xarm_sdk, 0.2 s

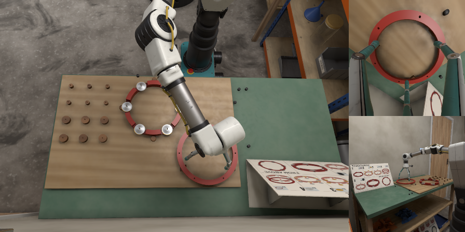R 714 -45 61, 0 0 -100, -30 96 0, 172, tips 0 -94 200, 79 46 200, -79 46 200. Base. Camera 900 -238 1020, -33 5 -94, 0 100 6
arm.set_servo_cartesian([713.7, -44.8, 60.8, -179.9, 0.0, -162.8])
arm.set_gripper_position(834)
arm.move_thumb(0.0, -93.7, 199.9)
arm.move_index(79.0, 46.0, 200.3)
arm.move_middle(-79.1, 45.9, 200.0)
base.move(0.0, 0.0, 0.0)

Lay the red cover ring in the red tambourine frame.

arm.set_servo_cartesian([713.8, -44.5, 59.7, -180.0, 0.1, -162.8])
arm.set_gripper_position(850)
arm.move_thumb(0.0, -94.1, 199.1)
arm.move_index(82.0, 46.8, 199.7)
arm.move_middle(-82.1, 46.8, 199.2)
base.move(0.0, 0.1, 0.0)
